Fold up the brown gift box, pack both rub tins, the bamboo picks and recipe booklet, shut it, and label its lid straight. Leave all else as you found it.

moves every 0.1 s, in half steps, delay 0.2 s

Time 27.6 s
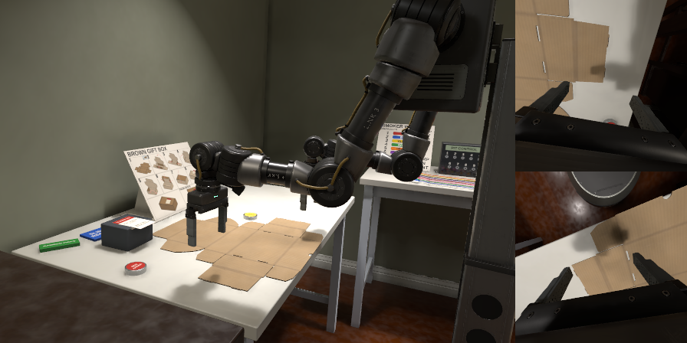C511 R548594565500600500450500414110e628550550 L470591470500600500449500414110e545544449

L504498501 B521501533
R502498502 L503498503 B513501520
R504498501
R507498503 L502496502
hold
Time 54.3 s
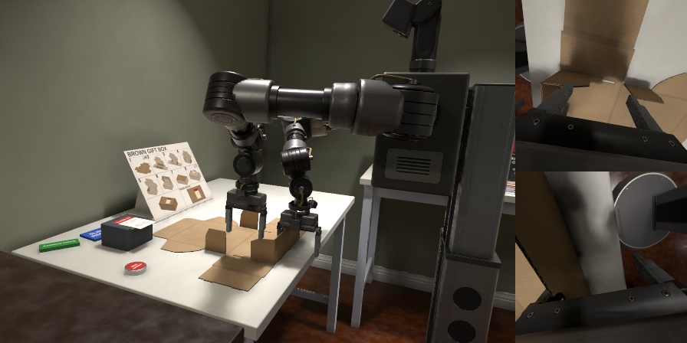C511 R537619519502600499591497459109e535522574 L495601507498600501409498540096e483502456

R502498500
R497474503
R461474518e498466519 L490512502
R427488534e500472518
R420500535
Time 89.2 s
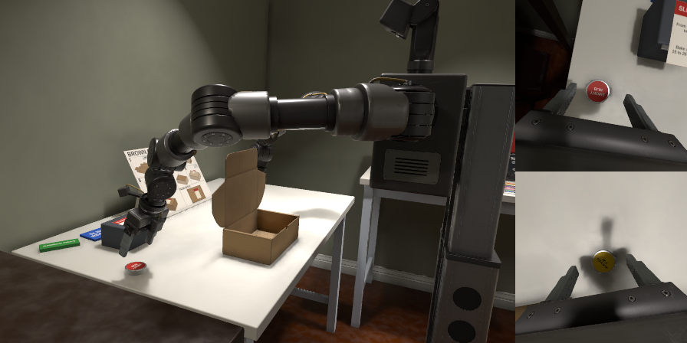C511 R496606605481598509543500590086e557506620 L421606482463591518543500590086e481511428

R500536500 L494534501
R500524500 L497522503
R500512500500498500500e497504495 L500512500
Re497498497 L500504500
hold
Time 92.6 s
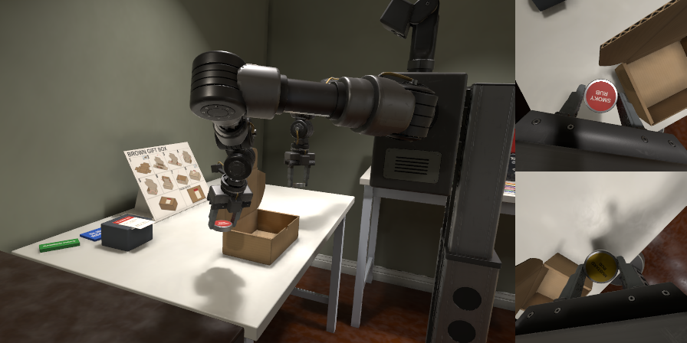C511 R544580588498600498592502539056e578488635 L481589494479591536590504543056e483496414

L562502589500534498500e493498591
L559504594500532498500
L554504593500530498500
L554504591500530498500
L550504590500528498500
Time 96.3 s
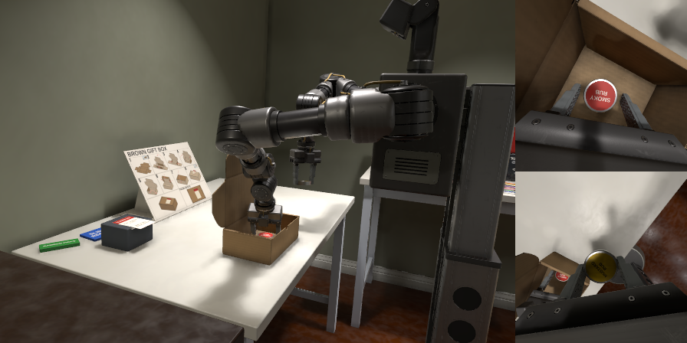C511 R547578585500600500594500534056e576484633 L512615548507591540598500483072e489518471

R434524428513514501500 L486426452494464493500e487440466
R431522427513514501500e407502407 L480450433492450490500
R434524428511514504500e415504399 L480468425491442488500
R436522430511514504500e426508401 L482476426489440488500
R438524431511512504500e433508394 L482482426490442490500
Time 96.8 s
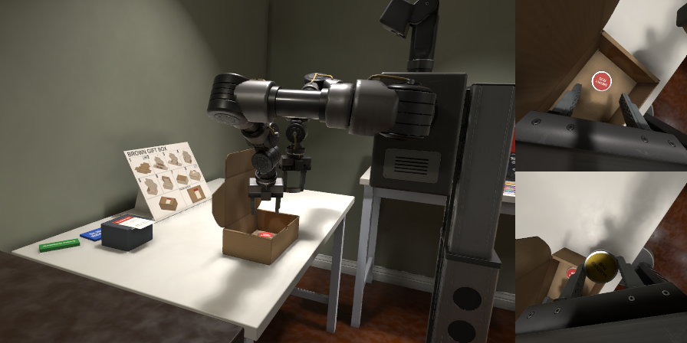C511 R534583571499600508597499525056e556486616 L510593539501593538600496507069e485500463

R436524432511512504500e441500388 L480484426490442490497
R436524430511514504500e452506390 L480486425489442488500
R439522433509514502500e462518398 L481486422489440488500
R463512459505508503500e479514439 L482484424490440490500
R489502488e494504481 L482484426490442490500
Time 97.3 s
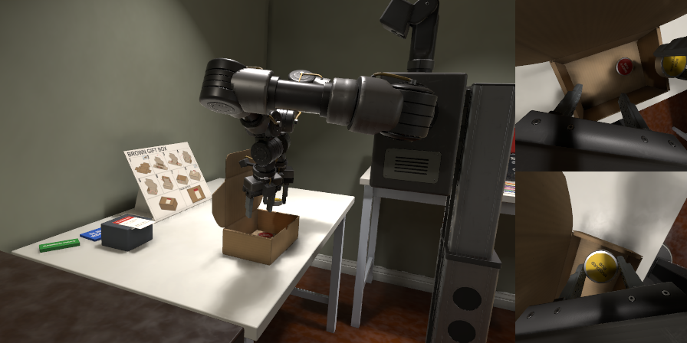C511 R517589553498598518599499512056e539488586 L505588519493596528580489559066e483494451

Re500502500 L485484428489442488500
R503500503500500500500 L487482427489442488496
L484484424490440490500
L483484422490442490495
L483484422491442488500
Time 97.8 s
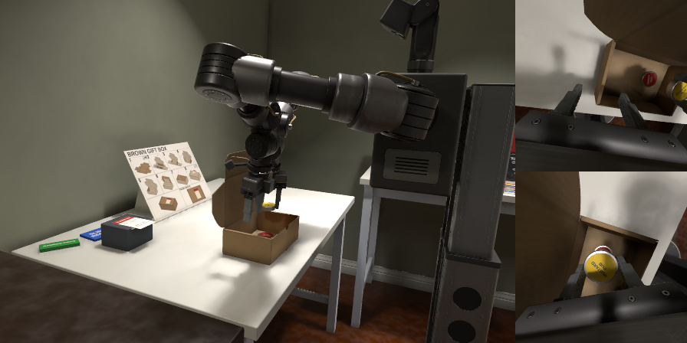C511 R512591547498598520600501509056e536489578 L500583498491599515535489593066e482488439

L486482425491442488500e508480441
L487482427489442488500
L486484432490446490500
L491492457492466493500
L497498484498488498500
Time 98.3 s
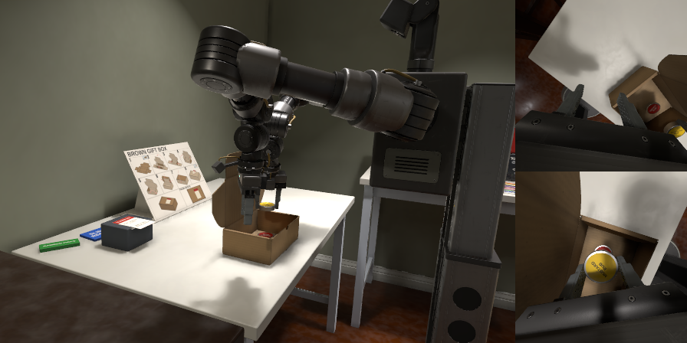C511 R512591547498598521600500509056e536489578 L496579478497600503481496598061e484483423

hold
hold
hold
hold
R500534500
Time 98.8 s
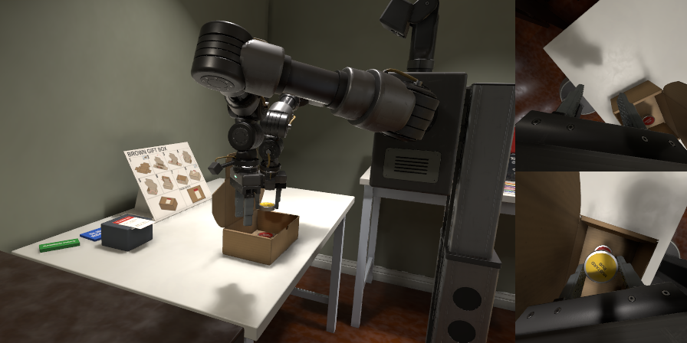C511 R512591547498598521600500509056e536489578 L495578472500600500465500594061e485483418

R500570500
R500580500
R500574500
R500556498
R500542500 L502498500
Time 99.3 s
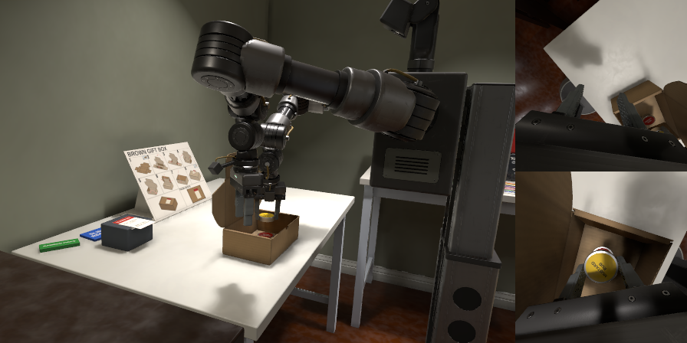C511 R512603547499598521600500509056e534499577 L495578472500600500466500594061e485483418

R500530500
R502524500
R500512500
R500504500500500500516
hold
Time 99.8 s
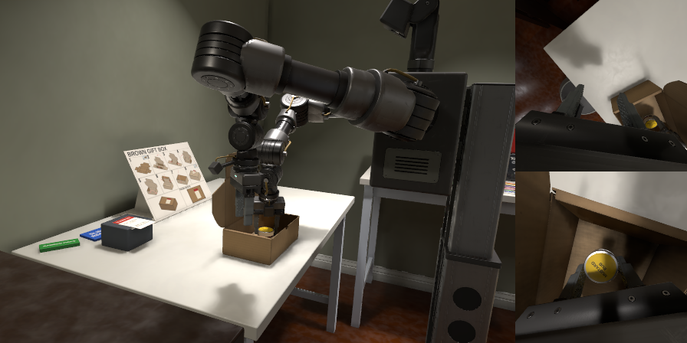C511 R512614547498598521600500509056e534508575 L495578472500600500466500594061e485483418

hold
hold
hold
hold
R500456500
R503414503500498500500
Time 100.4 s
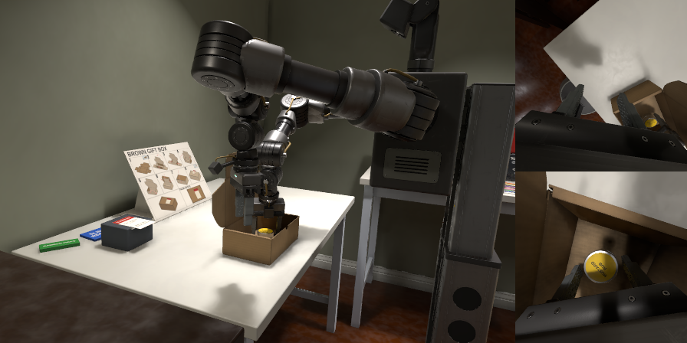C511 R512615547498598521600500509072e534509575 L495578472500600500466500594061e485483418

R512402520500492500500
R527416539502484502503
R540444563503476503500
R551470579503468503505
R555484586504464501500e542470581
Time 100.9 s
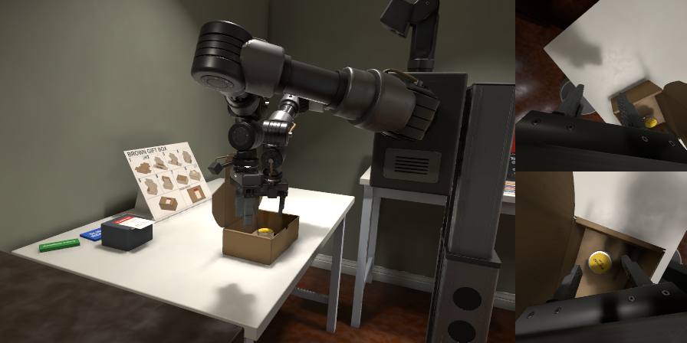C511 R515597551496598521599501515072e536494582 L495578472500600500466500594061e485483418

R556488588505464503500e548474580
R557490584505466503500e553484585
R557488584505466503504e562486591
R557490588505464503500e573490593
R557492586505464503500e583496595
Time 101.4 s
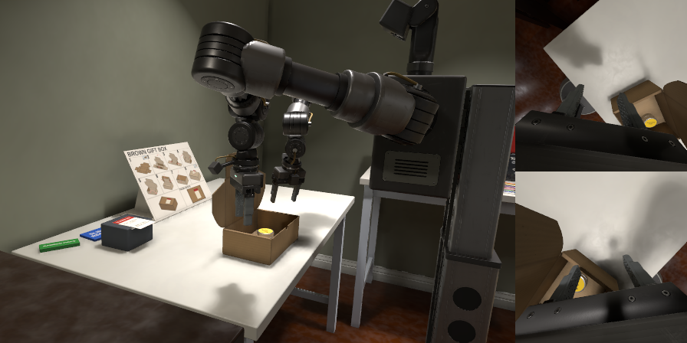C511 R529591573485597522589503545077e548486605 L495577472500600500466500594061e485483418

R557492584503464503500e606516604
R557490584503466503504e635532615
R557490586505466505500e651530603
R557490586505464505500e670528589
R557490584505464505500e694546576
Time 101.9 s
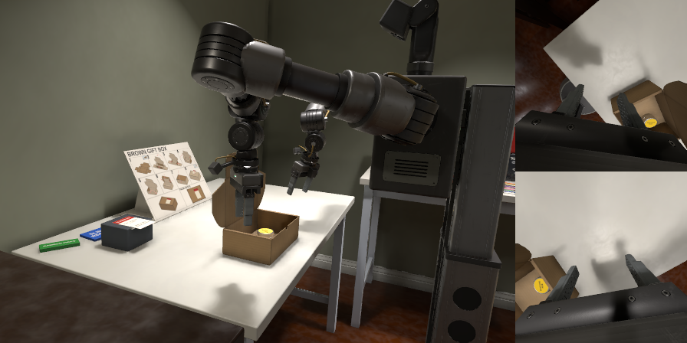C511 R544588596475595518569504572085e575488633 L495578472500600500466500594061e485483418

R559490584505464503505
R559490586505464503500
R559490584505464505500
R557490584505464505500
R559490584505462505504
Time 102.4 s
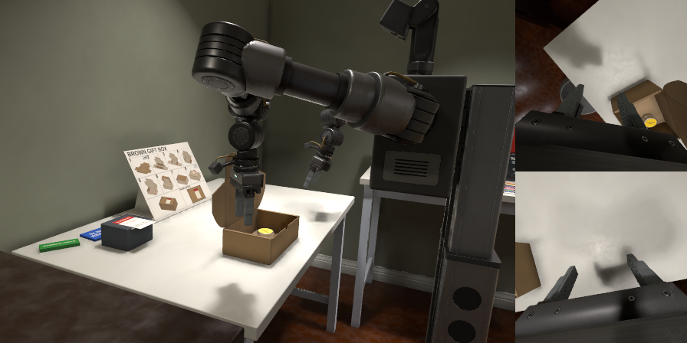C511 R560586620467593512541503591090e625499650 L495577472500600500466500594061e485483418

R556490582503464505500
R553490579503466503500
R533494548502478502500
R512498516
hold
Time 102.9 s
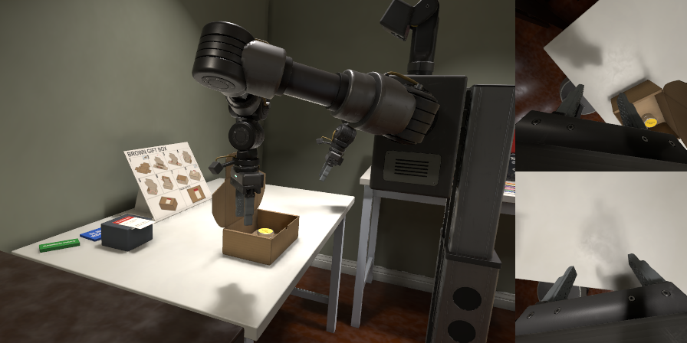C511 R575583642460591502509501600094e663508643 L495577472500600500466500594061e485483418

hold
hold
hold
B501500501
B508500507
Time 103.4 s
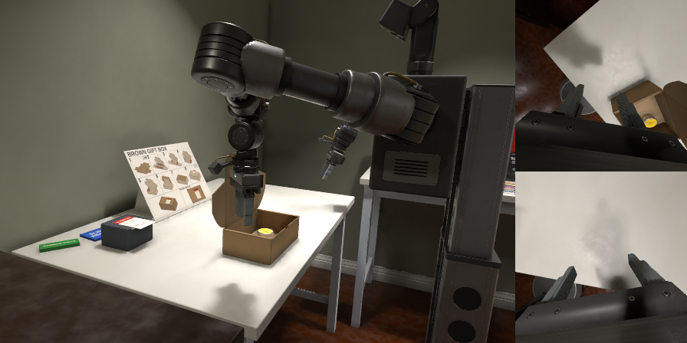C511 R577583644460591502506501600094e665509642 L495578472500600500466500594061e485483418

B521500518
B535501530
L490506500 B547502540
R488504501 B555502546
B559502548
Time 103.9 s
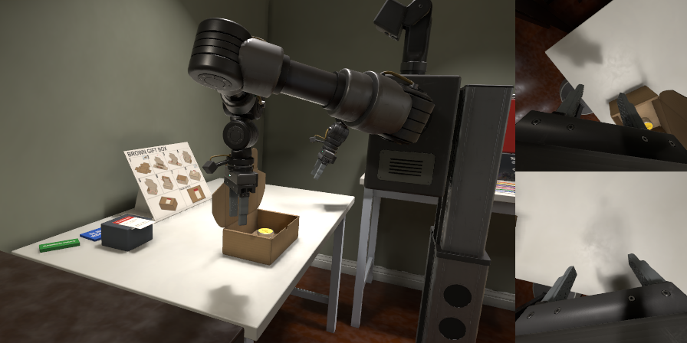C511 R562582644459591500501501600094e649509647 L489577469499600500461500592061e481483414

B557502547
B551502544
B543502537
B531501525
R506496499500500502500 B517501512
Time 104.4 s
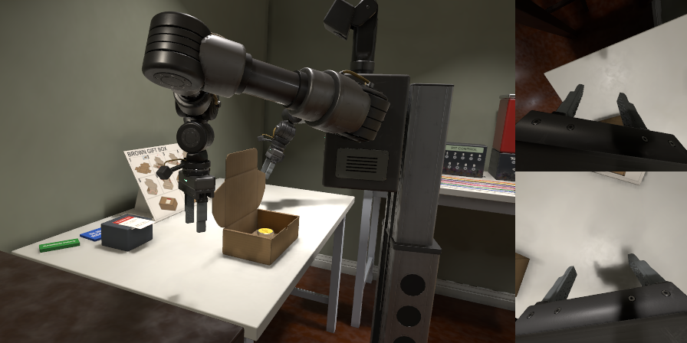C511 R505583642460592492483501599094e592509660 L464578456500600500446500584061e468483401

R509496502 L507496503 B504500506
B499500511
B499500521
R497500497 B499500532
R491502496 L493504495 B498500543
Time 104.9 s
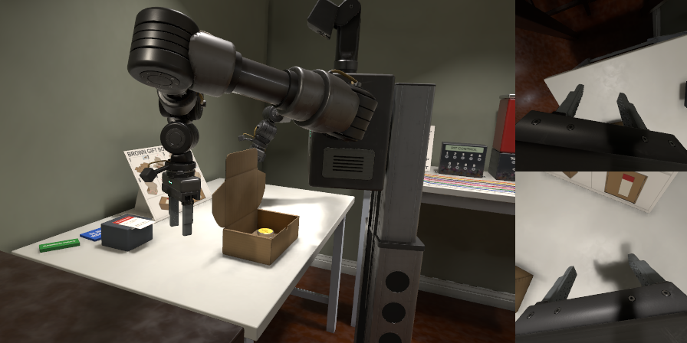C511 R489583638460591490477501597094e574509661 L459577450500600500440500580061e465483395

B498500552
L503498497 B498500560
R504498499 L506498499 B498500565
R500498498 B498500570
B498500575
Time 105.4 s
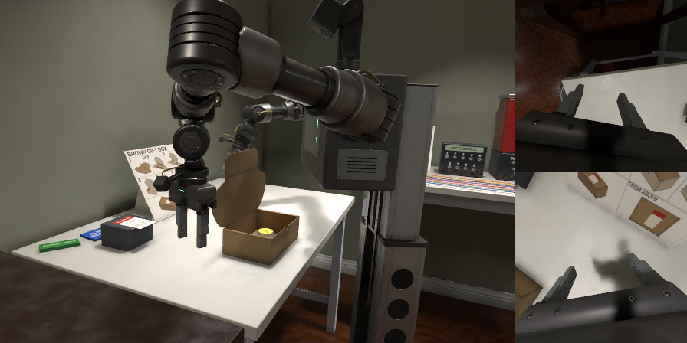C511 R467583622463591484461501592094e547509659 L470578431500600500428500569061e486483378

B498500578
L502500498 B498500580
B498500578
R502500500 B497500576
B497500573
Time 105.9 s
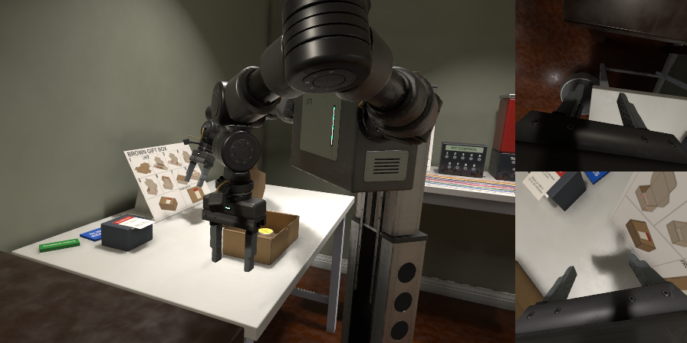C511 R438583587469591474436501577094e504509645 L495578405500600500411500546061e525483359

B498500569
B499500562
B499500554
R500500502 L498500502 B498500546
B498500536
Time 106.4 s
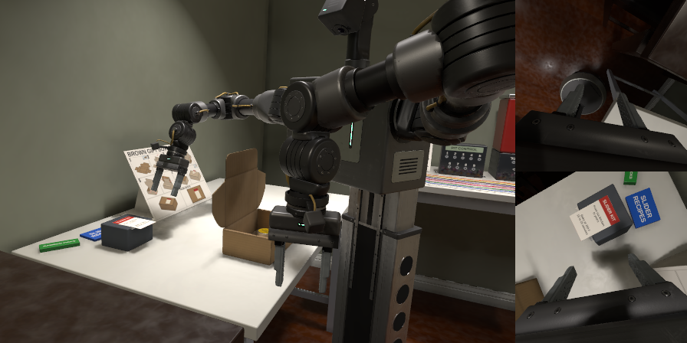C511 R421583548477591466418500558094e469509622 L525578388500600500402500520061e566483351

L498498502 B499500526
R501500504 B500500516
R499500504
L498500500
hold
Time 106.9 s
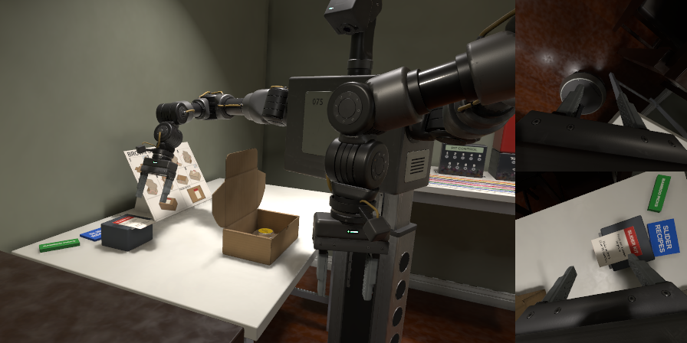C511 R417583529481591464412500547094e456509609 L539578383500600500400500508061e585483352

hold
hold
hold
R458510505
R419520511
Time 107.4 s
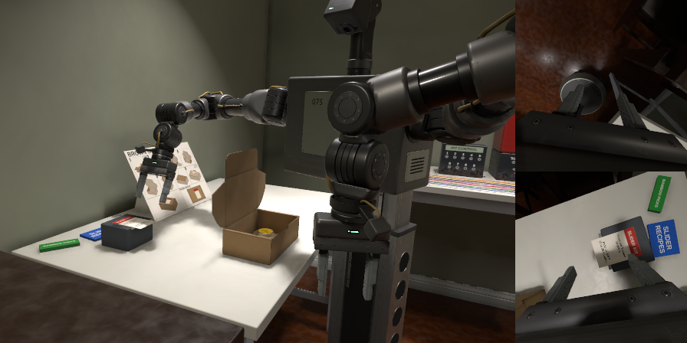C511 R417583529481591464412501547094e456509609 L539577383500600500400500508061e585483352

R401530513502500498500
R403536514
R408536517
R406534522
R405530524500500502500
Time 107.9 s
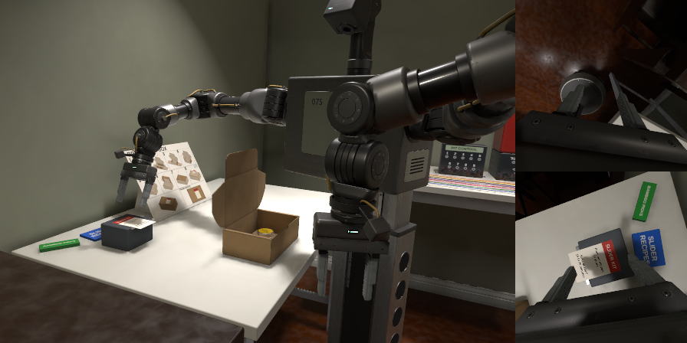C511 R398589532483592464412502547094e448507602 L539578383500600500400500508061e584483352

R405532524
R418548517500500502500
R440560509499500504500
R468542505
hold
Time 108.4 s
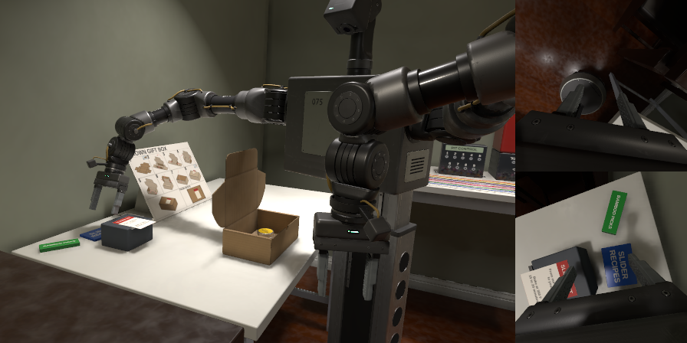C511 R374599537483592464411502546094e437507587 L539578383500600500400500508061e584483352

R484526503
hold
hold
hold
hold
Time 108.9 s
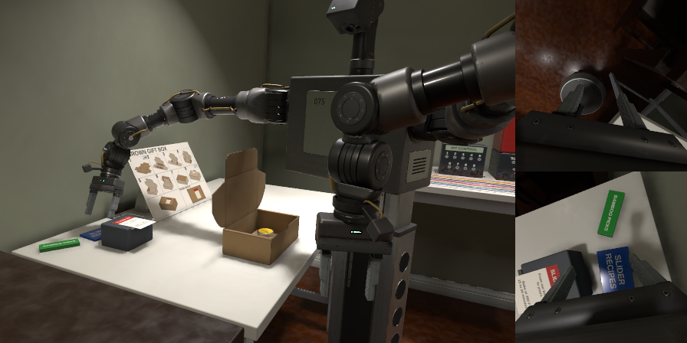C511 R372601537485591461411505545096e435509583 L540578383499600500400499508061e584483352

R484524503
L490500500
L486500501
L486500501
R484524503
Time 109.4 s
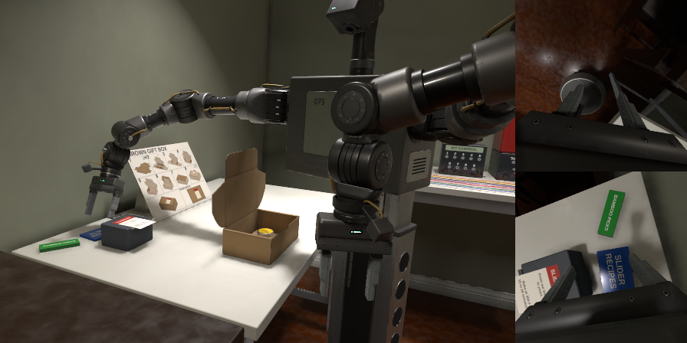C511 R372601537485591461411505545096e435509582 L540577383499600500400499508061e584483352

hold
hold
R484510503
R485498505e502486510
R487498517506506507500e505488513
R496502529503506505500
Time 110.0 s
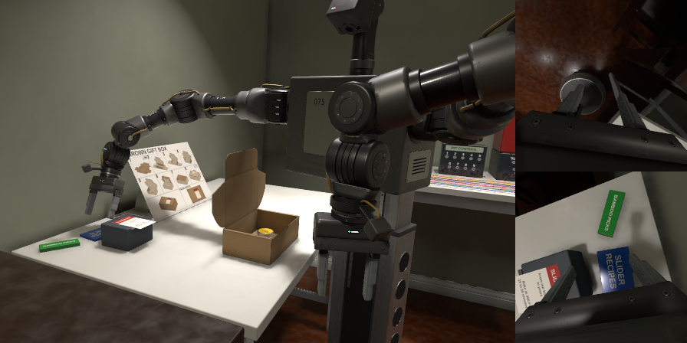C511 R371601537485591462411504545095e435509582 L539577383499600500400499508061e584483352

R504504538501506504500
R505502536500506502500
R503502522
R497502507
hold
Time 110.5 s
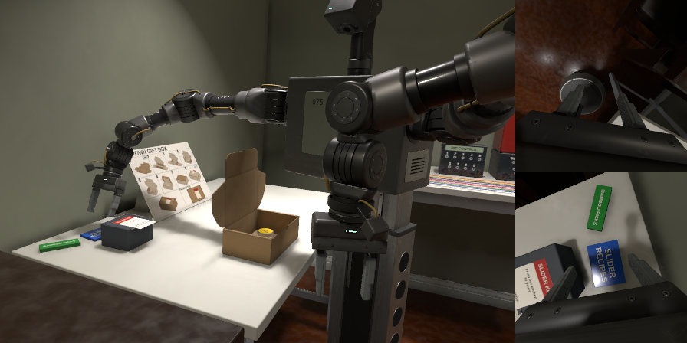C511 R370601545480591464413501549094e437508587 L538577383500600500400500508061e584483352

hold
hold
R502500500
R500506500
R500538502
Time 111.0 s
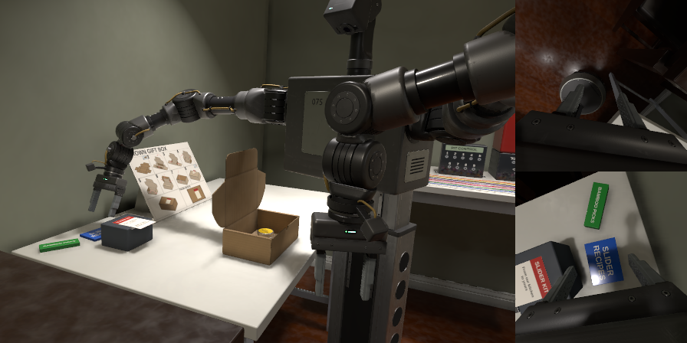C511 R370602546480591465413501550094e438508587 L538577383500600500400500508061e584483352

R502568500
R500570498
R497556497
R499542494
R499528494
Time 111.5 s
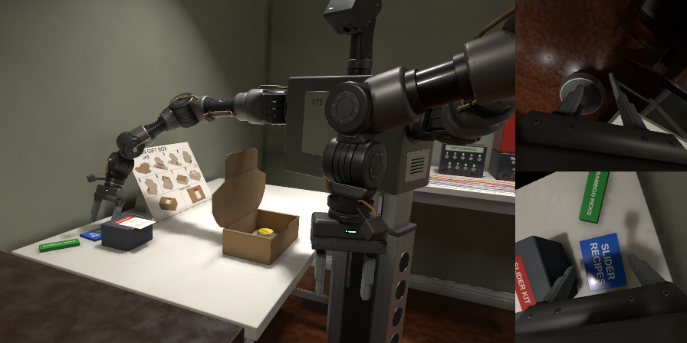C511 R370613546481591465413501550094e436513583 L538577383500600500400500508061e584483352

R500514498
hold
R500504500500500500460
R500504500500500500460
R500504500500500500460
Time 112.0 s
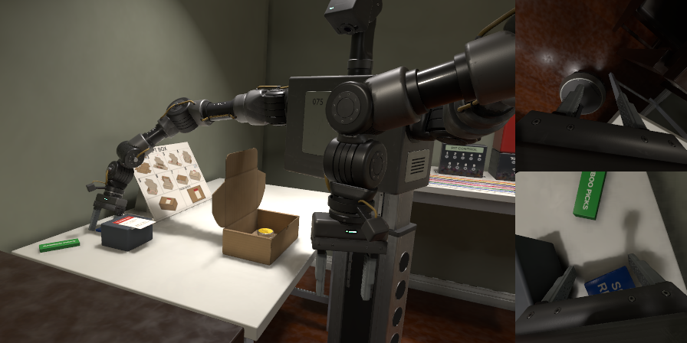C511 R370619545480591465413500550094e434517580 L538577383500600500400500508061e584483352

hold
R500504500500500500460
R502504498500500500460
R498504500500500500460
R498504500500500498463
